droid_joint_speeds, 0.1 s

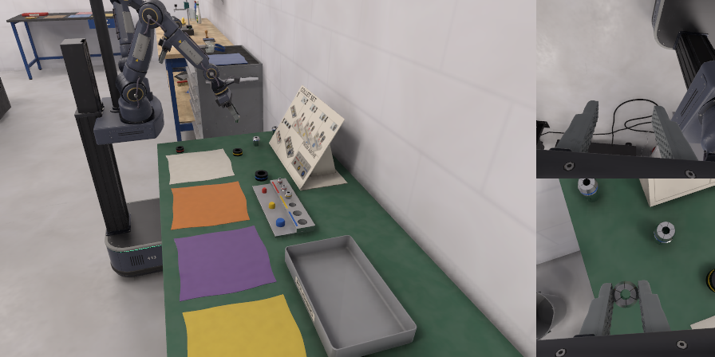R joints -14 25 -34 112 -17 14 13, 500 -336 980, 44 -12 -89, -26 -97 0, 25. L joints 43 -1 15 111 -29 88 -17, 214 407 1085, -47 0 -88, 1 -100 0, 54. Torso joints 562. Base. Camera 181 -1911 1596, 25 82 -51, 96 -29 0

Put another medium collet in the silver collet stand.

[0.00, -0.01, 0.00, 0.01, 0.00, 0.00, 0.00, 1.00, 0.00, -0.01, 0.00, 0.01, 0.00, 0.00, -0.01, 0.50, 0.000, -0.280, -0.062, 0.00]
